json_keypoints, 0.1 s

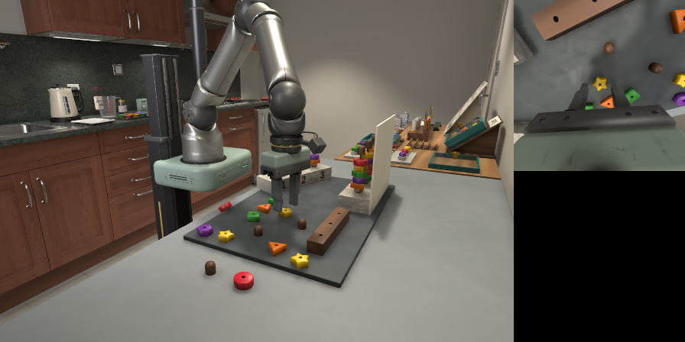R 486 -274 41, 0 0 -100, -31 -95 0, 42. Base. Camera 761 -892 314, -47 84 -28, 87 49 -2
{"arm": {"points": [485.8, -274.3, 161.1, 495.4, -244.9, 41.1, 476.1, -303.9, 41.2]}, "base": [0.0, 0.0, 0.000]}

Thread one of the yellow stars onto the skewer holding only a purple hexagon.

{"arm": {"points": [485.8, -274.3, 148.1, 494.9, -246.3, 28.1, 476.5, -302.5, 28.2]}}
